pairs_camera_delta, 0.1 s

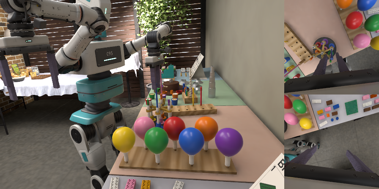R -339 -15 633, 8 95 29, -56 28 -78, 128. L 77 -45 1074, 8 96 28, -48 29 -83, 36. Base. Camera 550, -8 -95 -29

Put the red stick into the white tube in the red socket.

R: position x=+0 y=+0 z=+0 | L: position x=+0 y=+0 z=+0 rotation rx=+0.0 ry=+0.0 rz=+0.1 | base forward=+0 left=+0 turn_left=+0.0
